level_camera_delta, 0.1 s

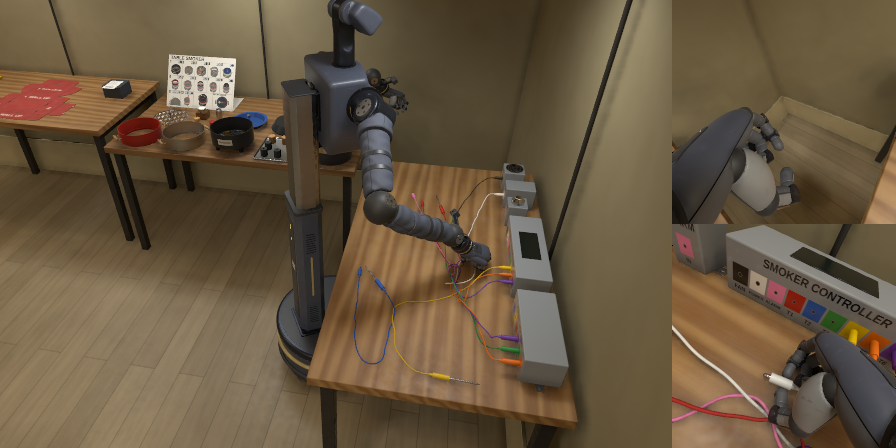R 462 1184 1350, 2 94 35, 100 0 -7, 6, tips 18 30 107, 18 61 108, 6 43 74, -10 40 66, -22 39 60. L 277 1007 2145, 24 94 -25, -72 0 -69, 12, tips 17 -27 107, 17 -66 108, 6 -44 74, -10 -40 66, -21 -39 60. Base. Camera 2032, -1 60 80, 100 1 0

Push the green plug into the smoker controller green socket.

R501501500500500500494t500503499i501494499m500500500r500500500l500500499 L501500500500500500499i500500500m500500500r500500500l500500500 B500500500
